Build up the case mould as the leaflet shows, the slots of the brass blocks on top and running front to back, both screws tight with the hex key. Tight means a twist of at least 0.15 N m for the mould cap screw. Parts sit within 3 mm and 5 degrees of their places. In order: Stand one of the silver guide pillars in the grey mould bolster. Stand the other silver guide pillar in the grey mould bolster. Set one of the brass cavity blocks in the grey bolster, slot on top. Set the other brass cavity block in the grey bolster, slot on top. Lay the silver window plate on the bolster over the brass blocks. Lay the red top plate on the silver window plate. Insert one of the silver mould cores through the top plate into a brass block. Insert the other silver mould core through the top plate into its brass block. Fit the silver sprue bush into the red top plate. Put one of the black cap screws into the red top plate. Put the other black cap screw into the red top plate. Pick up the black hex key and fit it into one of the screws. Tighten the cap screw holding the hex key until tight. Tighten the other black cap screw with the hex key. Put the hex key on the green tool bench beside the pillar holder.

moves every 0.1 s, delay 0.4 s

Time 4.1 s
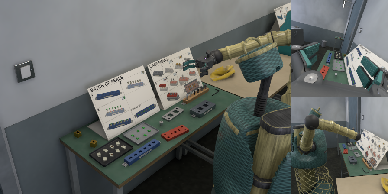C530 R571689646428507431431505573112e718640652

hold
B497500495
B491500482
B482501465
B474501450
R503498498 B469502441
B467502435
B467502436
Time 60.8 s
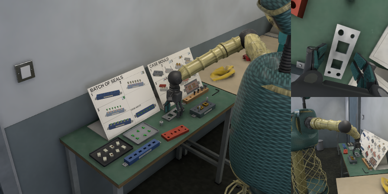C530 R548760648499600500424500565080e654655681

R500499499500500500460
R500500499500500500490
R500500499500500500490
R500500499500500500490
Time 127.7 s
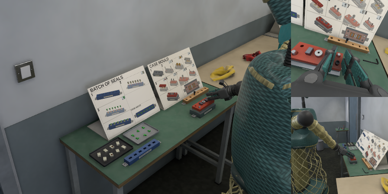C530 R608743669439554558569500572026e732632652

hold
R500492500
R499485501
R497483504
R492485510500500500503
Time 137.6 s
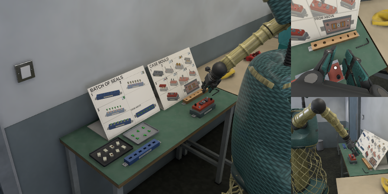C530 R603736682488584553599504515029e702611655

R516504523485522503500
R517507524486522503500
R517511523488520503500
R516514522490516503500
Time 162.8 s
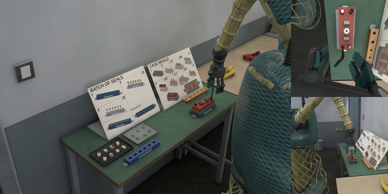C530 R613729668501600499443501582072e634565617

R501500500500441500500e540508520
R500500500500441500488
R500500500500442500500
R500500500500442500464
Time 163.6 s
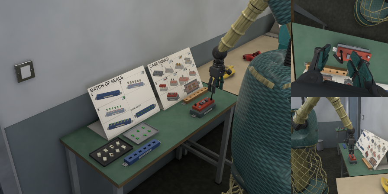C530 R613729668501600500432501426057e665570632

R499500499500499500500
hold
R499499499500500500470
R500500500
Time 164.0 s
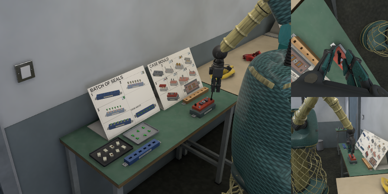C530 R613729668501600499490499401030e680577639

hold
hold
R499500499500504500500
R498500496500523500500
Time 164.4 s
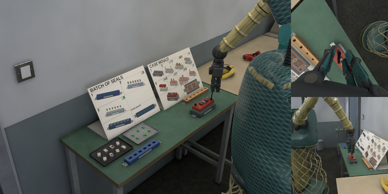C530 R613729668501600499490500401022e681577639

R497500494500544500500
R495500493500553500500
R494500493500555500500
R494500495500555500500e460487481
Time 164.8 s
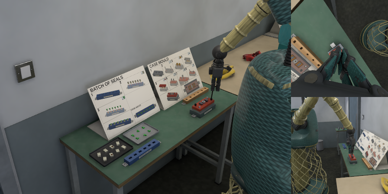C530 R613729668501600499483500401005e680576639

R493500496499555500500e464491483
R493500498499555500500e465494483
R493500498500555500500e464495483
R493500500500554500500e465497483
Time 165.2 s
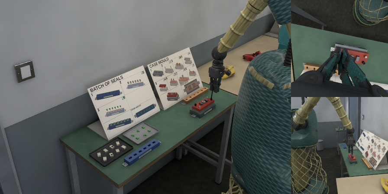C530 R611729665501600500417501443005e663569631

R493500501500554500500e466499484
R494500503500555500500e468501484
R495501504500555500500
R496501505500554500500
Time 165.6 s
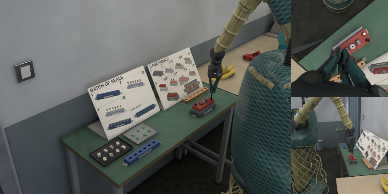C530 R608729665501600500403501524005e647565624

R497501505500550499528
R499501503500531499500
R500500501501511499500
hold
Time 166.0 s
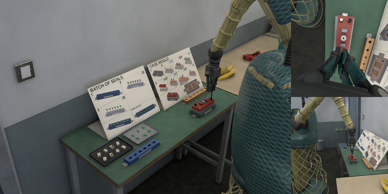C530 R606729667500600499452501588005e633565617

R500500500500496500538
R499500500500475500500
R500500500500452500500e528498517
R501500500500442500500
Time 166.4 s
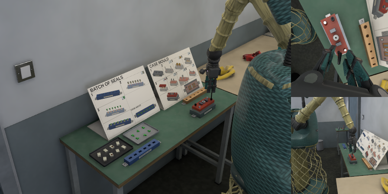C530 R605729668501600500489501599034e624567612

R501500500500441500500
R500499500500441500500e535502520
R499499499500441500500
R500500500500442500500
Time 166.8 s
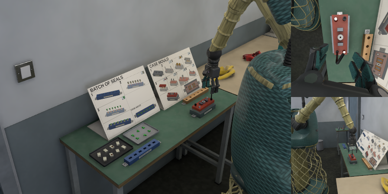C530 R605729668501600500444501583072e630566616

R500500500500442500500
R500499500500441500500e539510521
R500499500500441500488
R501500500500442500500
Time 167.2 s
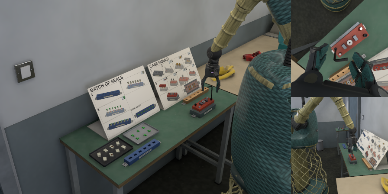C530 R605729668501600500400501507072e644567624

R500501500500442500460
R499500499500442500470e540520521
R500500500500446500500
R501500500500466500500
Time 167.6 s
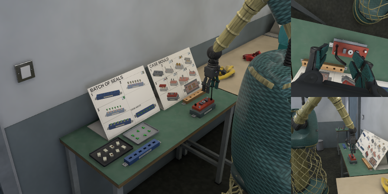C530 R605729668501600500432501427066e660571633

R500500500500488500500
hold
hold
R500500500500500500470
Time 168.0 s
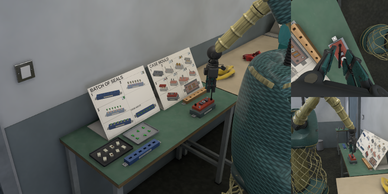C530 R605729668501600500507500400030e676579641

R501500500
hold
R499499499
hold
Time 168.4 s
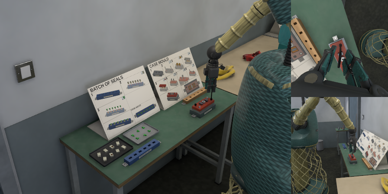C530 R605729668501600500512500401030e678580642

hold
R499499500499505501500
R500499502499525501500
R500499505500546501500
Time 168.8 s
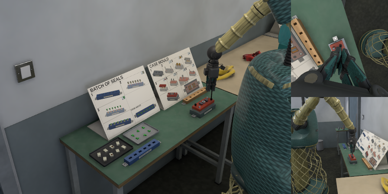C530 R605729668501600500512500401005e678580642

R501499505500556499500e469484484
R502499505500558499500e466485483
R504499504500558499500e466485483
R505499504500558499500
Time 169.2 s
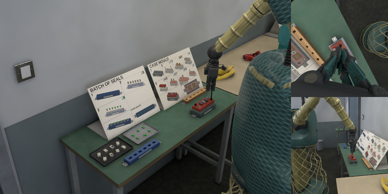C530 R606729669500600499486499401005e676579641

R506499502500558499500
R507499501500558500500
R507499499500558500500
R507499498500557499500e469493482
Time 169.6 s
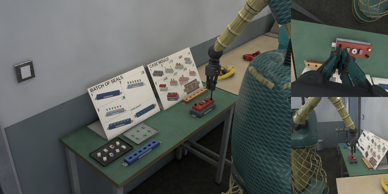C530 R607729671500600500415500448005e663572634

R506500496500557499500
R505500495500557499500
R504500493500558499500
R503500493500554499528
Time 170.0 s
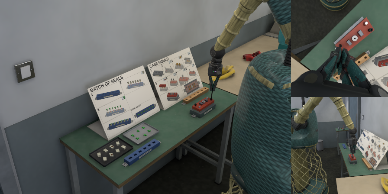C530 R610729672500600500406500533005e649568626

R501500496500533499500
R501499499500511499500
hold
R501500500500496500538
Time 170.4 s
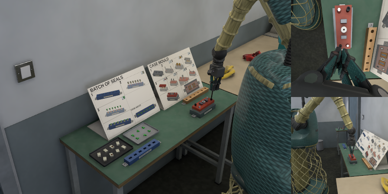C530 R612729670500600500464500593006e635566618

R499500499500475500500
R499500499500452500500e530499516
R500500500500442500500
R501500501500441500500
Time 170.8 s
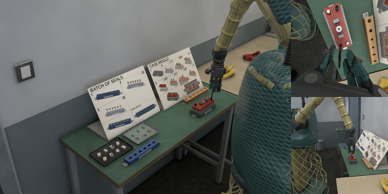C530 R613729669501600500482500598038e629566615

R500499500500442500500
R499499499500442500500e537505519
R500500499500441499500
R501500500500442499500
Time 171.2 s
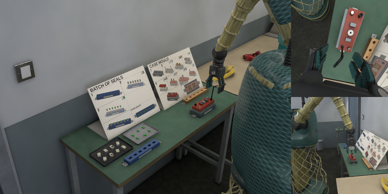C530 R613729669500600500423500564072e640565620

R500500500499442500500
R500500500499441500488e544515521
R500500500500441500500
R500500500500442500460
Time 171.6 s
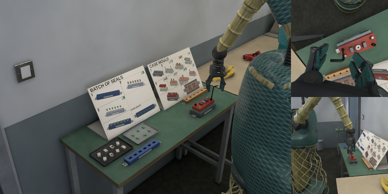C530 R613729669501600500402501479072e654567628

R500500499500442500470e540521518
R500499499500445500500
R501500500500466500500
R500500500500489501500
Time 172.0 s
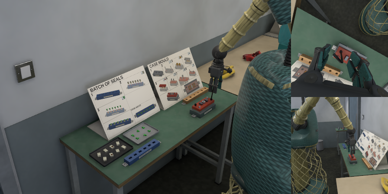C530 R613729669501600500455500411057e671573636

hold
R499499499500500500500
hold
R500500500
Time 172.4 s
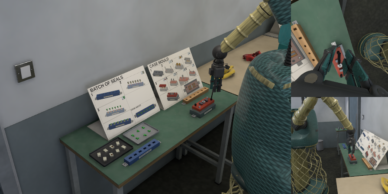C530 R613729669501600500517500401030e685580642

R499500500500501500470
hold
R500500500500500500500
hold
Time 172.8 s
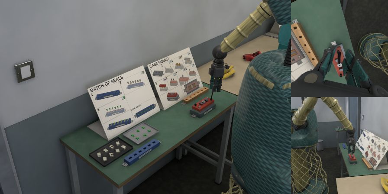C530 R613729669500600500517500402030e686580642

hold
hold
hold
hold
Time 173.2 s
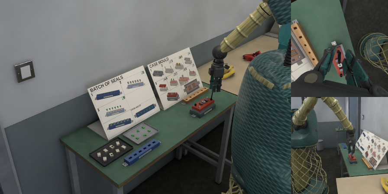C530 R613729669500600500517500401030e685580642

R500499499500504500500
R499500496500523500500
R499500493500545500500e472482487
R497499492500555499500e463479483
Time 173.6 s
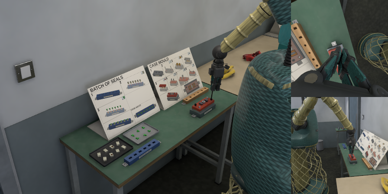C530 R613729669501600500517500401005e685580642

R496500493499558499500
R495500494499559500500
R494500495500559500500
R493500496500559500500
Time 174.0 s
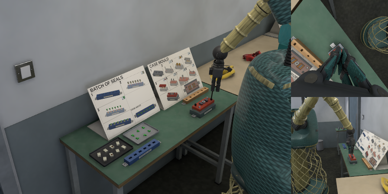C530 R613729667500600500471500404005e679576639

R492500497500559499500e460492481
R492500499500559499500e462495482
R493500501500559500500e463497482
R493500503500559501500
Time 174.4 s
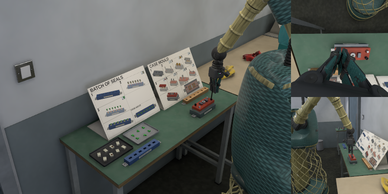C530 R611729665500600500407500462005e660568630

R494500504500558500500
R495500505500558500500
R496500505501556499528
R498500503501536499500
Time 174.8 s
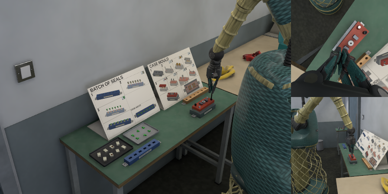C530 R607729665500600499413501549005e643566622

R499500502501513499500
R501500501
R501500500500497500538
R500500499500477500500e516498510
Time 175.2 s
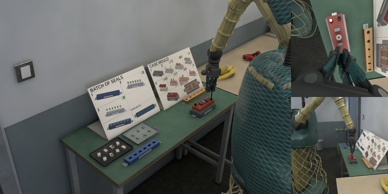C530 R605729667500600499478501598018e628566615

R500500500500454500500
R501500500500443500500
R500500500500441500500
R499499500500441500500
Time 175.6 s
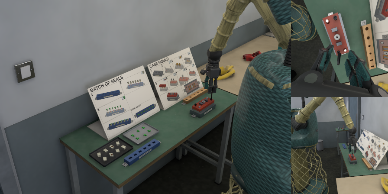C530 R605729668501600499477501597058e626567613

R499499500500442500500e538505521
R500500500500442500500
R501500500499442500500
R500499499499441500500
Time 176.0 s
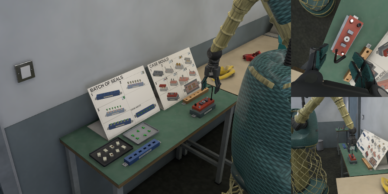C530 R605730668501600500412501547072e638567621

R499499499500441501488
R500500500500442501500
R501500500500442500460e539519520
R500500500500441500500
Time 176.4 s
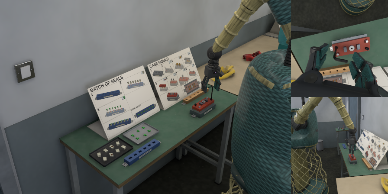C530 R605729668501600499408501460072e654569629

R500500500500444500500
R500500500500464500500
R499500499500487500500
hold
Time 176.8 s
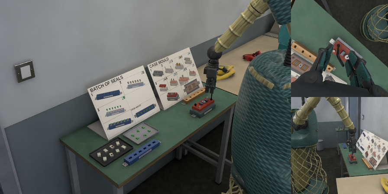C530 R605729668501600500474500403036e671576638

hold
R500500500500501500470
hold
hold
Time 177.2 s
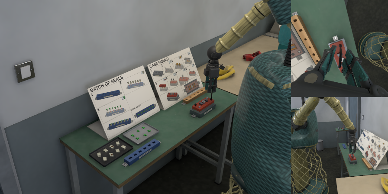C530 R605729668501600500518500402030e679581642

R500499499
R500499499500503500500
R500499502500522500500e491494496
R500499505500545500500
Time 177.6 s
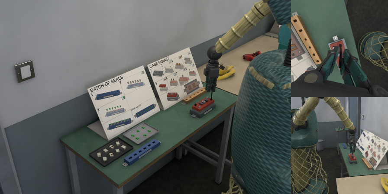C530 R605730668501600500517500402006e679581642

R501500506500557500500
R502500506500559499500e466483484
R504499505500559499500e467485483
R505499504500559499500e466485482
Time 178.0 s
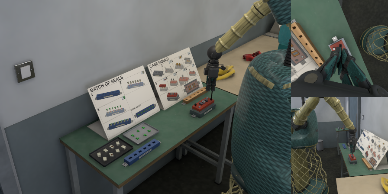C530 R605729669500600500494500400005e678580641

R506499503500559499500e466487482
R506499501500559499500e466488482
R507500499500559499500e466490481
R507500498500559499500e467491480
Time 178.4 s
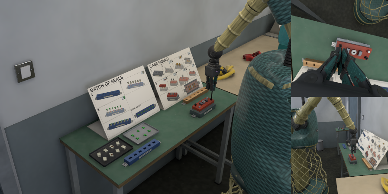C530 R607730671500600499418500442005e665573635

R506499496500558499500e468493481
R506500495500558499500
R505500494500559499500
R504500494500556499528
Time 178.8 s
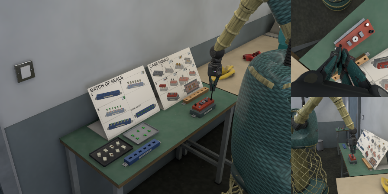C530 R610730672500600499404500528005e651568628

R502500496500536499500
R501500498500513499500
hold
R500500500500497500538
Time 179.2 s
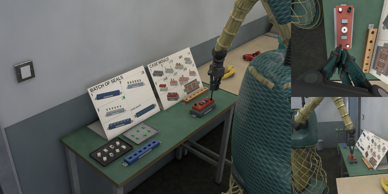C530 R612730670500600500462500592005e637566620

R499499500500477500500
R500499499500454499500e526499513
R501500500500443499500
R500500500500441500500
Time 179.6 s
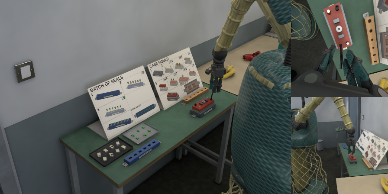C530 R613730669500600500482500598038e631566616

R499499500500441500500
R500499500500441500500
R500500500500442500500e539507520
R501500500499442500500
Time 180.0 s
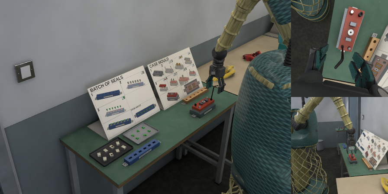C530 R613730669501600500424501565072e640566621

R501500500499441500500
R500500500500441500488
R499500499500442500500
R499500499500442500460e538518517
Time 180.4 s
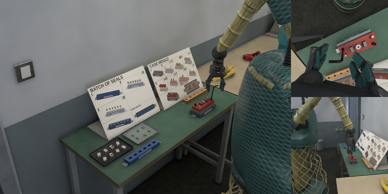C530 R613729669501600500402501481072e656567628

R500500500500442500470
R501500500500444500500e537521515
R500500499500464500500
R500500499500487500500
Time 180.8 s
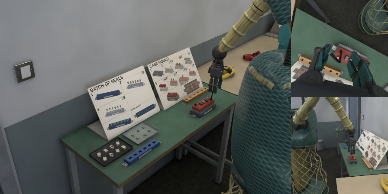C530 R613729669501600500454500411055e672573636

R499499499
hold
hold
hold
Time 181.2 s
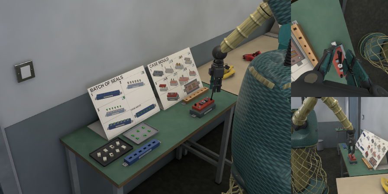C530 R613730669501600500518500402031e686581642

hold
R499500500500500500469
hold
hold
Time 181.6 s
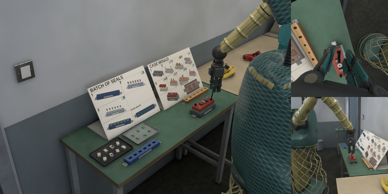C530 R613729669501600500518500402031e686581642

hold
R500500499
R500500497500515500500
R500500494500538500500
